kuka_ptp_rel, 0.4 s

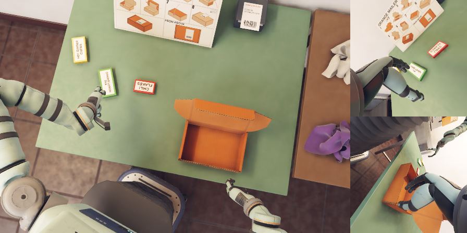R joints 80 91 -124 124 22 5 2, 348 -285 922, 45 -1 -89, 1 100 -1, 34, tips 13 16 104, 18 62 106, 4 63 105. L joints 83 74 -118 133 45 -80 148, 378 293 921, 0 0 -100, -93 -37 0, 70, tips 12 2 104, 18 -80 105, 3 -80 105. Torso joints 328. Base. Camera 267 -80 2160, 16 9 -98, 47 -88 0

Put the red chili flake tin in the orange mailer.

R: PTP_REL {A1 -0.18, A2 0.24, A3 -0.11, A4 -0.30, A5 -0.30, A6 0.71, A7 -0.30}
R: GRIP(33.6)
L: PTP_REL {A1 0.14, A2 -0.38, A3 0.11, A4 0.25, A5 0.53, A6 -0.79, A7 0.44}
L: GRIP(70.2)
SET_base({forward 7.2, left 39.8, turn_left -2.53})
